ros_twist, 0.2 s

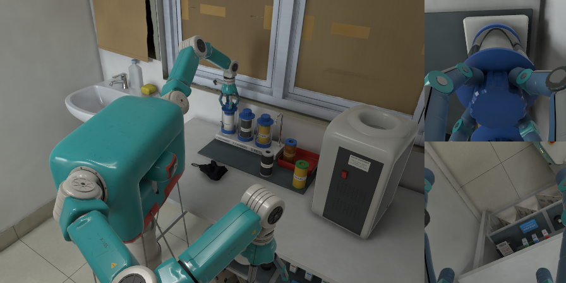R 478 -234 321, 0 0 -100, 0 100 0, 126, tips 0 -73 123, 72 0 123, 0 72 123, -72 0 123. L 105 799 208, 1 -1 -100, -47 88 -1, 40, tips 0 26 122, 23 0 123, 0 -28 122, -31 0 123. Base. Camera 549 -751 1020, -27 79 -54, 95 33 0

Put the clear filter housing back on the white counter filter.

right_twist: {linear: {x: 0.000, y: 0.000, z: 0.000}, angular: {x: 0.00, y: 0.00, z: 0.00}}
right_gripper: {position: 0.126}
right_thumb: {thumb_x: 0.000, thumb_y: 0.000, thumb_z: 0.000}
right_index: {index_x: 0.000, index_y: 0.000, index_z: 0.000}
right_middle: {middle_x: 0.000, middle_y: 0.000, middle_z: 0.000}
right_ring: {ring_x: 0.000, ring_y: 0.000, ring_z: 0.000}
left_twist: {linear: {x: 0.002, y: 0.006, z: -0.001}, angular: {x: 0.03, y: 0.02, z: -2.20}}
left_gripper: {position: 0.025}
left_thumb: {thumb_x: 0.000, thumb_y: 0.000, thumb_z: 0.000}
left_index: {index_x: 0.000, index_y: 0.000, index_z: 0.000}
left_middle: {middle_x: 0.000, middle_y: 0.000, middle_z: -0.005}
left_ring: {ring_x: 0.000, ring_y: 0.000, ring_z: 0.000}
cmd_vel: {linear: {x: 0.000, y: 0.000}, angular: {z: 0.00}}
